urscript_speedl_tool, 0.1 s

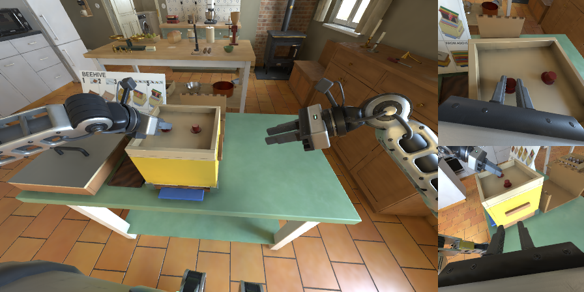R 143 267 297, -79 55 28, 32 -1 95, 28. L -179 296 383, 34 65 68, 90 0 -44, 21. Base. Head 9 46. Camera 513, 0 72 70, 100 0 0

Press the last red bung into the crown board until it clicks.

speedl(in_tool([0.000, 0.000, 0.000, 0.00, 0.00, 0.00]), a=5) # right
rq_move(190) # right
speedl(in_tool([0.000, 0.000, 0.000, 0.00, 0.00, 0.00]), a=5) # left
rq_move(255) # left
set_base([0.000, 0.000, 0.00])
set_head([0.00, 0.00])
